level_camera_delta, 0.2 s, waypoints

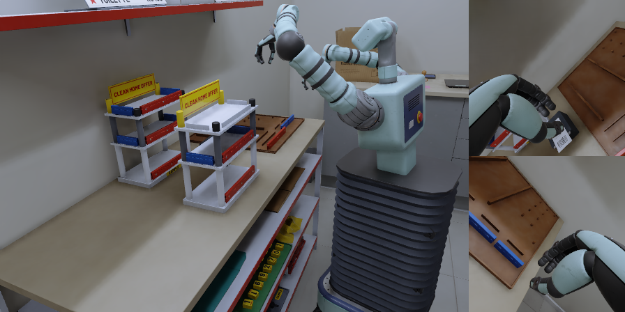R 370 433 1816, 0 100 0, -90 0 43, 18, tips 13 24 105, 18 55 106, 3 54 105. L 121 239 1506, 0 100 0, 90 0 -43, 18, tips 13 -24 104, 18 -55 105, 4 -54 105. Base. Camera 1507, -2 40 91, 100 5 0

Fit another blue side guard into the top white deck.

R468538503500500500501t501500500i500500500m500500500 L500500501500500500501t500500500i500500501m500500500 B500500500
